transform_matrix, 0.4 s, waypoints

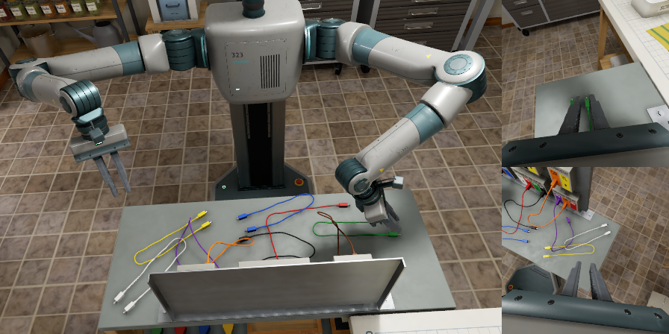R 526 -383 226, 29 10 -95, 34 -94 0, 22. L 588 358 68, 5 57 -82, 100 -9 -1, 22. Base. Camera 1130 -25 1002, -64 -1 -77, 4 100 -5
right matrix: 0.895 0.336 0.294 0.526 0.319 -0.942 0.105 -0.383 0.312 0.000 -0.950 0.226; gripper: 0.022
left matrix: 0.081 0.995 0.049 0.588 0.815 -0.095 0.572 0.358 0.574 -0.007 -0.819 0.068; gripper: 0.022
base: 0.000 0.000 0.000

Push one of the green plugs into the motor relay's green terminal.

left matrix: 0.077 0.996 0.055 0.589 0.813 -0.095 0.575 0.358 0.577 0.000 -0.817 0.019
